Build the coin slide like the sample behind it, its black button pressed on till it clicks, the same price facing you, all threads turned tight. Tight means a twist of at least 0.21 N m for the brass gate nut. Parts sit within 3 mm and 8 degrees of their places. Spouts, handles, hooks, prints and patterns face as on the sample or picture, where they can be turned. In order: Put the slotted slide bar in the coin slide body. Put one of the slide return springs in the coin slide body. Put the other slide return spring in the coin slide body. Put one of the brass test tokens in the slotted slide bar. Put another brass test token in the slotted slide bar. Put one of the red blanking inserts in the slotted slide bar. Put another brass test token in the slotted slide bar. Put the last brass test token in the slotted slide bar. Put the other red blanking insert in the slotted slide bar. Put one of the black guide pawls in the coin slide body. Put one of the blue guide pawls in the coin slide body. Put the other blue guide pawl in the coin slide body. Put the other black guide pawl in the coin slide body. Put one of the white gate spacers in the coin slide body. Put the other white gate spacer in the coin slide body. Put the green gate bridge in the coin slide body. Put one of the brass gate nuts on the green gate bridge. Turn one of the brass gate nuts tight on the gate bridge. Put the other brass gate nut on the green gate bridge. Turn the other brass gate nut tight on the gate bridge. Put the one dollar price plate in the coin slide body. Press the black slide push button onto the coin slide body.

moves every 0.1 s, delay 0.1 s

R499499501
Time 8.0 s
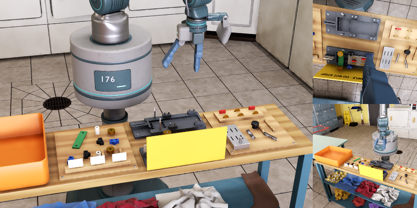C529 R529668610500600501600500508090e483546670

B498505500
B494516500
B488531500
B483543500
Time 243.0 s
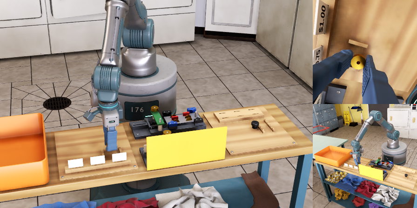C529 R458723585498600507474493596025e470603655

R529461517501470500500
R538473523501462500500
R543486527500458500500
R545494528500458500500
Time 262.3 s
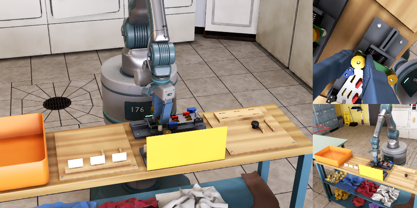C529 R499717613496600506460493591025e489587677

R506499501500556499500
R506499500500556499500
R505499499500556500500
R505499498500556500500
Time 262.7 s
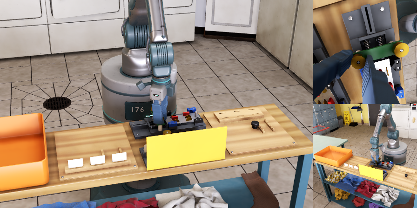C529 R502717613502600507542493591025e489588676

R504499497500556499500
R503499497500556499500
R502499496500556499500
R501499496500556499500
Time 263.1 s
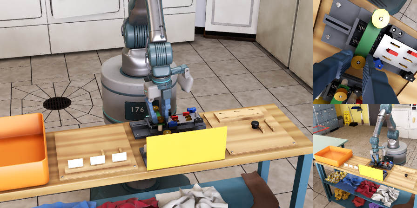C529 R504718611506600503595493529025e489587677

R499499496500556499500
R499499497500547499500
R499499499500533499500
R499499500499523500500
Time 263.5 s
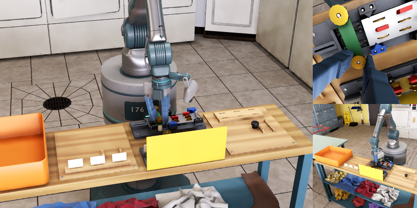C529 R504718609506600498590494456025e489587677

R499499500499519500500
R499499501500518500500
R499499501500518499500
R498499500500527499500
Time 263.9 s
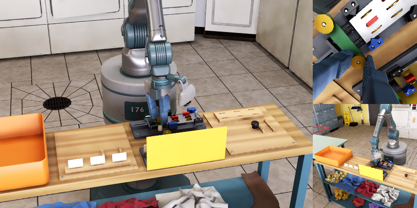C529 R503718608505600496573494432025e489587677

R496499499500542500500
R495499500500552500500
R494499501500555500500
R494499502500556500500
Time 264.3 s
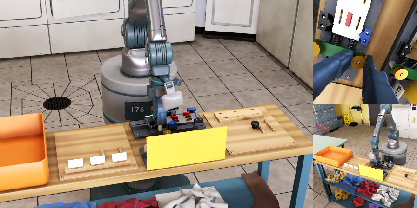C529 R501718607502600494517494402025e489587677

R495499503500556500500
R495499504500556500500
R496499505500556501500
R497499505500543501500
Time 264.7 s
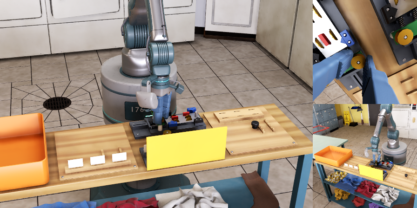C529 R499718608496600495438494422025e489587678

R499499503500521500500
hold
hold
R499499500500499500513
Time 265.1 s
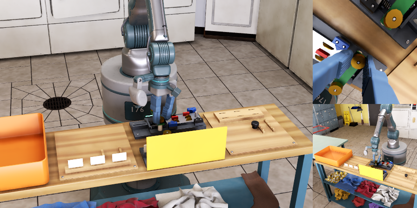C529 R498718609495600497418494443025e489587677

R498499499500496500500
R500499496500476500500
R503499494500455500500
R506499495500446500500
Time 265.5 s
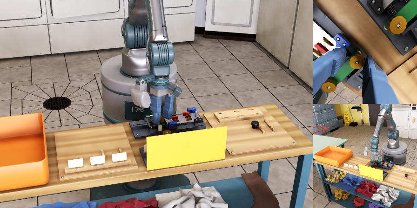C529 R498718607496600496434494425038e489587677

R507499497499444500500
R508499499499444500500
R508499502500444500500
R508499503500444500500
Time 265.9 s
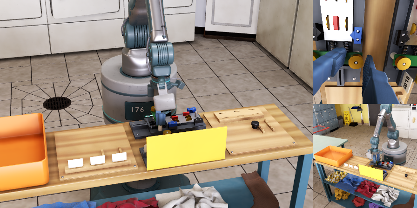C529 R501718606501600494512494401038e489587677

R508499504500444499500
R507498506500444499500
R505498508500444500500
R504499509500444500500
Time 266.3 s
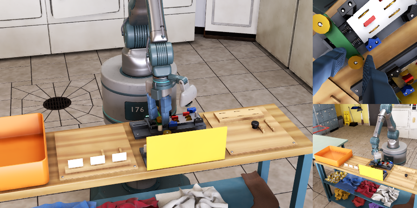C529 R505718608506600497582493443038e489587677

R502499509500443500500
R500499509500444500500
R498499509500444500500
R497499509501444500500
